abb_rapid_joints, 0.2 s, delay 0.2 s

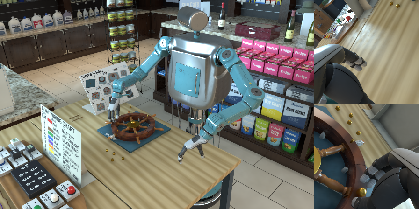R joints 24 36 -25 95 39 -63 4, 512 -266 72, 0 0 -100, 94 33 0, 30, tips 15 24 124, 22 69 125, 4 69 125. L joints 48 57 -50 77 82 -51 -25, 539 381 120, 0 0 -100, -86 52 0, 96, tips 15 11 123, 21 -104 125, 4 -104 125. Torso joints 425. Base. Camera 1408 1042 991, -62 -63 -47, -71 71 -3
T_ROB_R: MoveAbsJ [24.5,35.8,-24.6,94.9,38.6,-63.0,4.2], vmax, fine, tool0;
T_ROB_R: g_MoveTo 30.4;
T_ROB_R: Set_thumb [15.1,24.0,124.3];
T_ROB_R: Set_index [21.5,69.4,124.9];
T_ROB_R: Set_middle [4.0,69.4,125.3];
T_ROB_L: MoveAbsJ [48.0,56.8,-49.7,76.5,82.4,-50.6,-24.7], vmax, fine, tool0;
T_ROB_L: g_MoveTo 96.0;
T_ROB_L: Set_thumb [14.6,10.7,123.5];
T_ROB_L: Set_index [20.9,-103.8,124.7];
T_ROB_L: Set_middle [4.2,-104.5,125.5];
Set_torso [425.2];
Set_base [0.0,0.0,0.0];

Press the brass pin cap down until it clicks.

T_ROB_R: MoveAbsJ [27.3,35.2,-24.8,94.3,39.2,-65.2,4.2], vmax, fine, tool0;
T_ROB_R: g_MoveTo 31.1;
T_ROB_R: Set_thumb [15.2,23.3,124.1];
T_ROB_R: Set_index [21.6,69.5,124.9];
T_ROB_R: Set_middle [4.1,69.3,125.3];
T_ROB_L: MoveAbsJ [48.0,56.7,-49.7,76.4,82.4,-50.6,-24.8], vmax, fine, tool0;
T_ROB_L: Set_thumb [14.7,10.8,123.5];
T_ROB_L: Set_index [20.8,-104.5,124.9];
T_ROB_L: Set_middle [4.3,-104.6,125.5];
